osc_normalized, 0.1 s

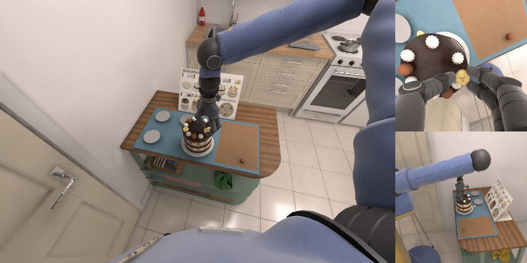R 605 -124 1056, 0 0 -100, -78 -62 1, 18, tips 0 -21 176, 15 19 177, -15 21 178. Base. Head -8 51. Camera 133 -16 1636, 62 -8 -78, -14 -99 0

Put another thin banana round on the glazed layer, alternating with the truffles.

[0.002, -0.001, -0.001, 0.000, 0.000, 0.000, 0.95, 0.000, 0.000, 0.000, 0.000, 0.000, 0.000, 0.000, 0.000, 0.000, 0.000, 0.000, 0.000, 0.000, 0.000]
